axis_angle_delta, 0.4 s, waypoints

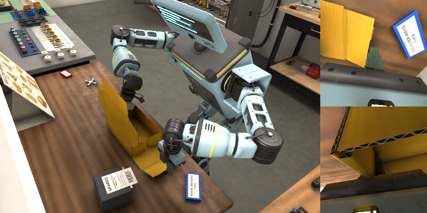R 554 -71 822, 45 2 -89, -5 100 0, 9. L 501 327 850, 0 1 -100, -8 100 1, 0. Base. Camera 904 826 1688, -43 -64 -63, -85 52 5

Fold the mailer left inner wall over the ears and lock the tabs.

right position: 0.2 0.1 -0.8; rotation: 0.29 -0.76 -0.58 0.9; gripper: 0.5
left position: 0.2 -1.1 -1.5; rotation: 0.70 0.64 -0.33 0.1; gripper: 0.0
base: 0.0 0.0 0.0
